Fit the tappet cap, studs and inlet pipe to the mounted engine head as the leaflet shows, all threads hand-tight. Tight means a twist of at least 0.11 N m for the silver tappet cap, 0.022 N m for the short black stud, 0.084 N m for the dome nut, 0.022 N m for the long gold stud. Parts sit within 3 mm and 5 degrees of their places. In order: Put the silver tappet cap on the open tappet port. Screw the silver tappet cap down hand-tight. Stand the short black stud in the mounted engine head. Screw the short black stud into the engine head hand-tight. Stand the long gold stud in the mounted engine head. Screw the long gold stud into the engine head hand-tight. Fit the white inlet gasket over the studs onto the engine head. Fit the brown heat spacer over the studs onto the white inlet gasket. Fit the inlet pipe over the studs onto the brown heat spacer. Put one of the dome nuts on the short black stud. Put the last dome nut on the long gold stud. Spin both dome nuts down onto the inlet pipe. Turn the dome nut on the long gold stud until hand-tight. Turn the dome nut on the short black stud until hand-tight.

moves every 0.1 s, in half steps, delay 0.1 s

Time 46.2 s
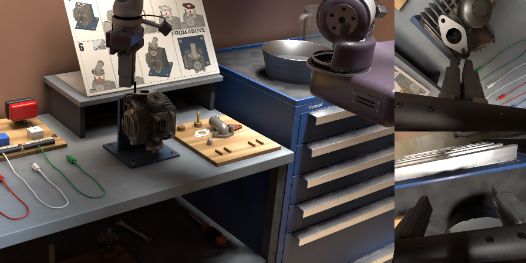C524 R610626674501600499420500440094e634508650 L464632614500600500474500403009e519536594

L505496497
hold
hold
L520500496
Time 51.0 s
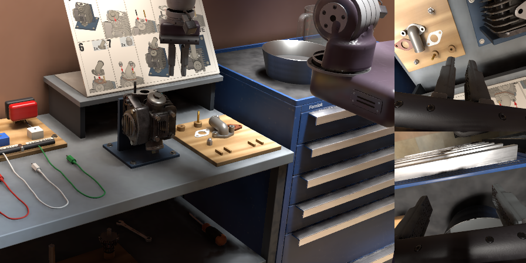C524 R610626674501600499420500440094e634508650 L497635645500600500405500470019e535532612

L550560559502394502500
L545570556502398502500
L536574541502416502500
L522570526502440500500
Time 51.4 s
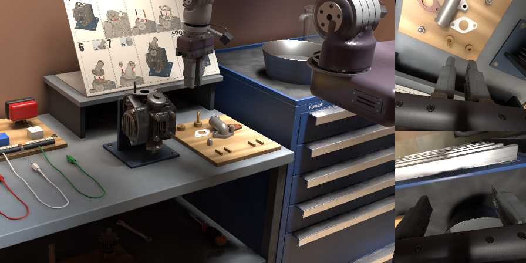C524 R610626674501600499420500440094e634508650 L506648657500600499450499413019e537541622

L510554510502466500500
L502534502502486500500
L502514498
L502502498500500502500
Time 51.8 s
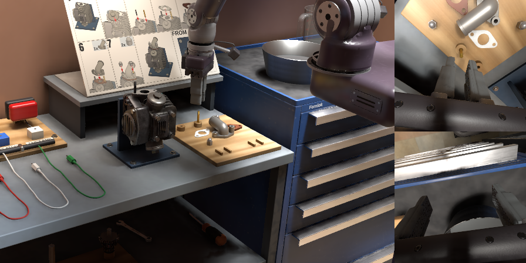C524 R610626674501600499420500440094e634508650 L508659659500600500470500405019e536548624

hold
hold
L500510498
L500522498
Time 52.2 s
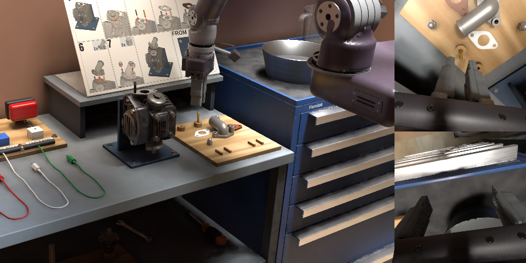C524 R610626674501600499420500440094e634508650 L508659659499600500470500405019e536548625

L502532498502500498500
L502536498
L502530498500500500500
L502520500
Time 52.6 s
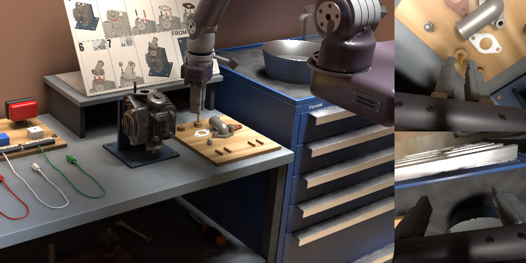C524 R610626674501600499420500440094e634508650 L508666659501600500470500405019e535554626

L502510500
hold
L502500498
L502500498500500500481
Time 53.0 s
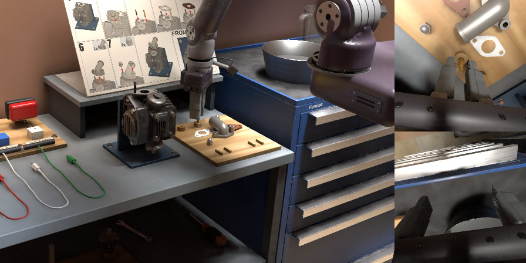C524 R610626674501600499420500440094e634508650 L508668659500600500470500405019e535555626

hold
hold
hold
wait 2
L502480500
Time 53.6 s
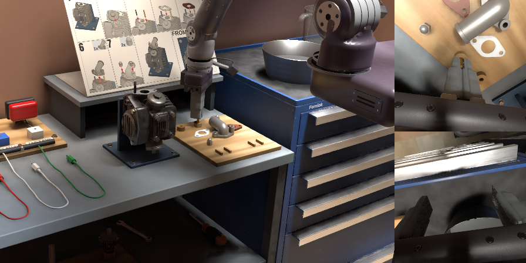C524 R610626674501600499420500440094e634508650 L508668659500600500470500405004e535555626

L502460500500498500500
L499434496500486500500
L495414489500470500500
L486398472500442500500
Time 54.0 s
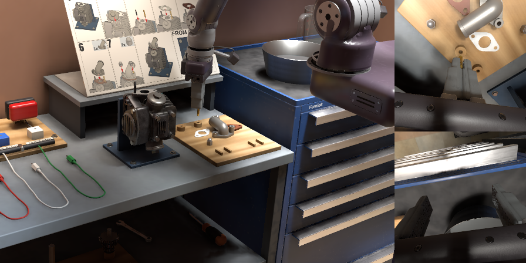C524 R610626674501600499420500440094e634508650 L508656658500600500479500402004e536545623

L474392457500414500500e507424449
L467402442498398500500e504436444
L460416433498392500500e500448445
L457430428498390500500
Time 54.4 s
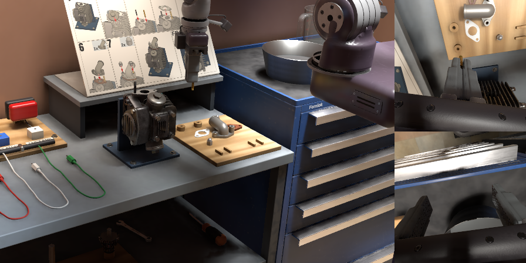C524 R610626674501600499420500440094e634508650 L501636648500600501546501411004e538531612

L455438426498388498500
L452444421498388500500
L448450415498392500500
L446458412498402500500
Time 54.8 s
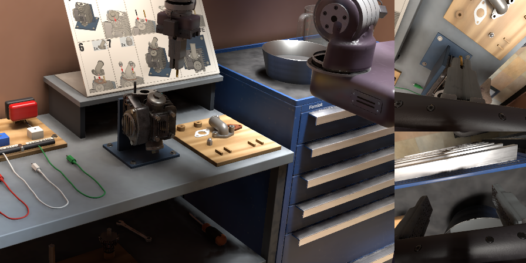C524 R610626674501600499420500440094e634508650 L490624631500600501595500470004e536524601

L450472415498418500500
L460494433498440502500
L474512457498462500500
L487524478498482500500
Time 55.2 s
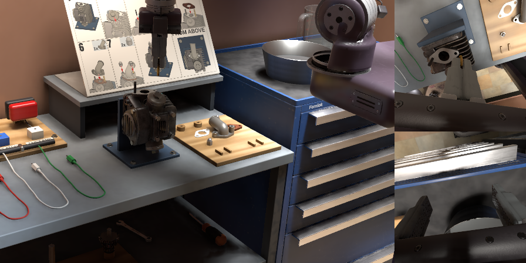C524 R610626674501600499420500440094e634508650 L482623618500600500599499515004e532523594

L498524492
L503516497500498502500
hold
hold
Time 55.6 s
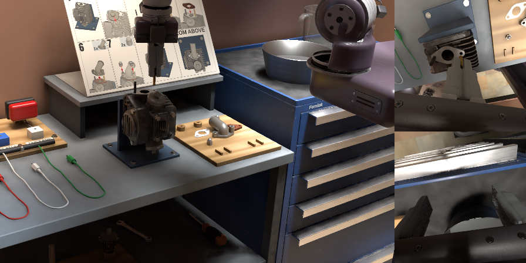C524 R610626674501600499420500440094e634508650 L481626617500600500598500518004e531525594

hold
L502504502
L500510502
L502514502
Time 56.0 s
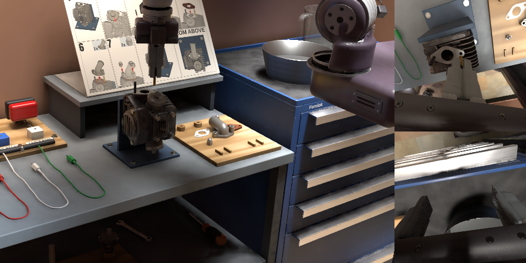C524 R610626674501600499420500440094e634508650 L481628617500600500598500518004e530526595

L502512500
L504508499
L504506499
L502502500
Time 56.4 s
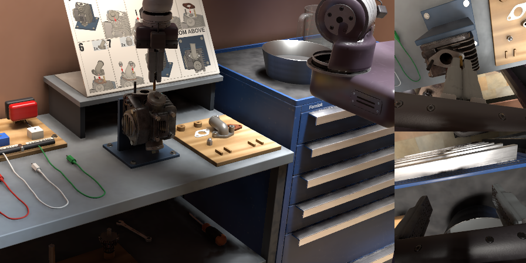C524 R610626674501600499420500440094e634508650 L481630617500600500598500518004e529527595

L500502500500508500500
L500502500500550500500
L498502500500592500500
L496500501500616498500
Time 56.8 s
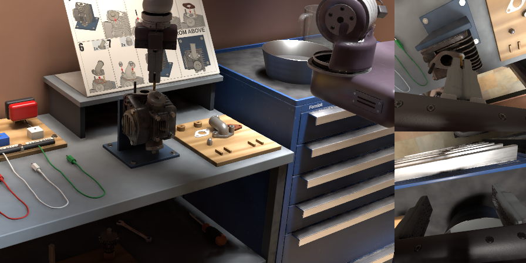C524 R610626674501600499420500440094e634508650 L481630617500600500599500484004e529527595

L497500503500620498500
L497500503500622500500
L499498504502614500500
L498492502500574500500
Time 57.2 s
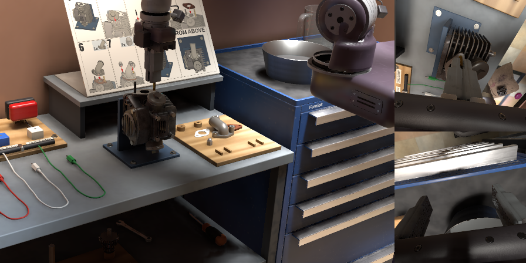C524 R610626674501600499420500440094e634508650 L480630617500600500554500416004e528528595

L500488502500530500500
L500486502
hold
hold
L500492500
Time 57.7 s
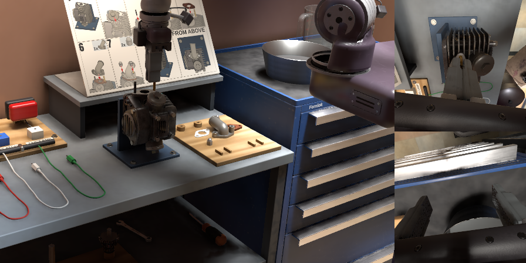C524 R610626674501600499420500440094e634508650 L480630618500600500542500409004e529527595

L502496500500500500510
L500498500500500500505
L502498500
hold
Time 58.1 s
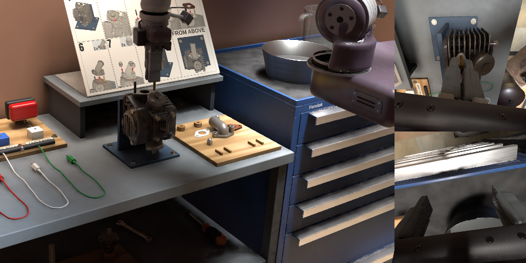C524 R610626674501600499420500440094e634508650 L480630618500600500542500409009e528528596

L502498500
L493498497
L483498498
L480498492
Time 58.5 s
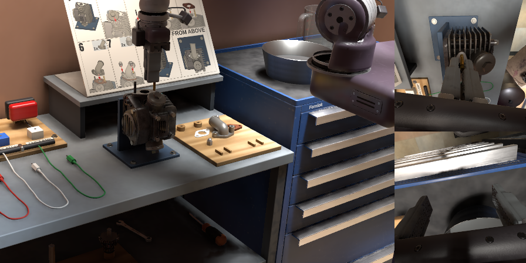C524 R610626674501600499420500440094e634508650 L478630617500600500542500409009e527528595

L483498487
L490498490
hold
hold
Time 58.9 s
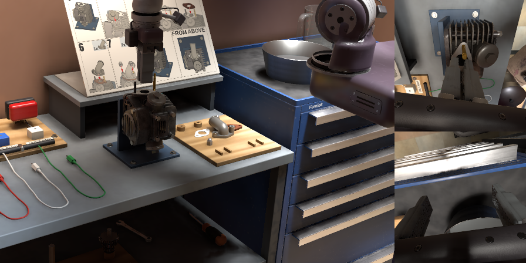C524 R610626674501600499420500440094e634508650 L475630616500600500542500409009e526529595

hold
hold
L515498501500498500500
L525498501
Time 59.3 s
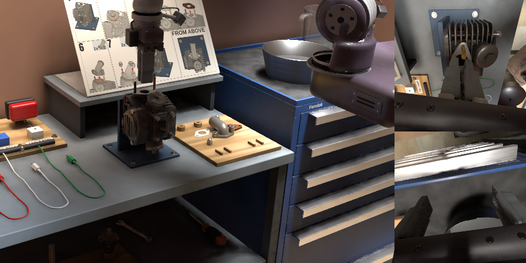C524 R610626674501600499420500440094e634508650 L477630616500600500543500409009e526529595

L530498506
L533498509
L537498510
L535498511
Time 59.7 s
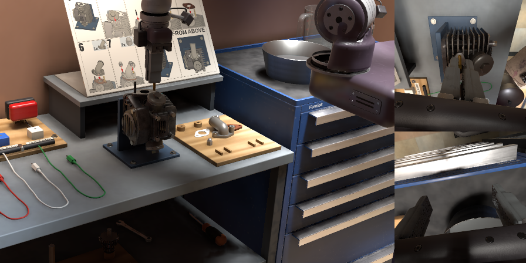C524 R610626674501600499420500440094e634508650 L482630618499600500543500410009e530526595

L521498514
L505498513
L487498505
L476498495
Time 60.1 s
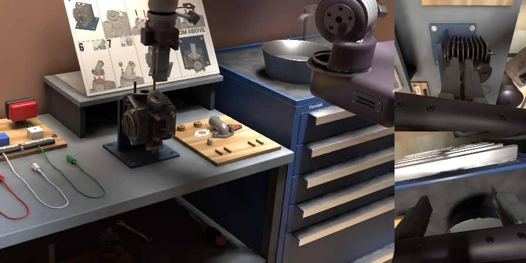C524 R610626674501600499420500440094e634508650 L484630620500600500543500410009e530527597

L469498490
L469498489
L482498485
L499498486
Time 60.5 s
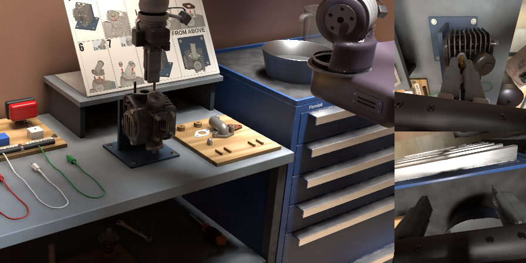C524 R610626674501600499420500440094e634508650 L478630617500600500543500410009e527528595

L517498494
L526498505
L533498509
L533498511
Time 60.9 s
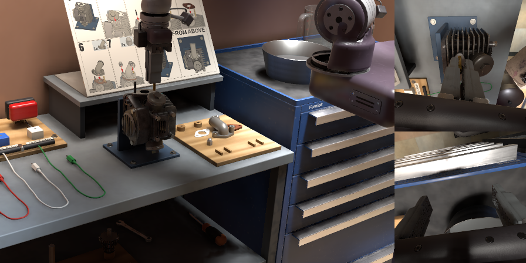C524 R610626674501600499420500440094e634508650 L482630618499600500543500410009e530527595

L521498514
L505498515
L487498505
L476498493
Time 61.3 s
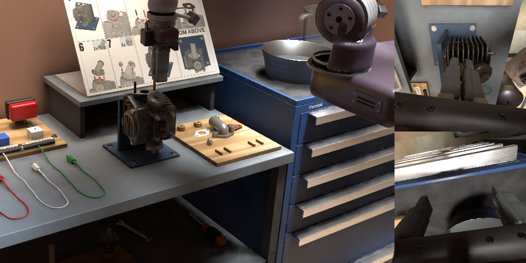C524 R610626674501600499420500440094e634508650 L484630620500600499543499410009e530527597

L469498490
L471498490
L483498487
L497498486
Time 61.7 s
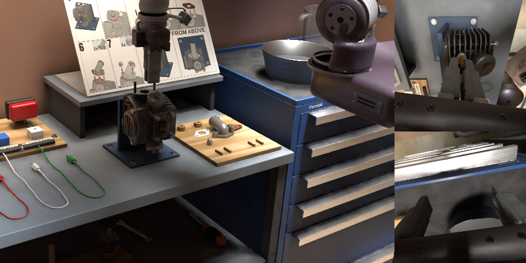C524 R610626674501600499420500440094e634508650 L479630617500600500543500410009e527529596

L515498493
L528498504
L535498509
L533498511
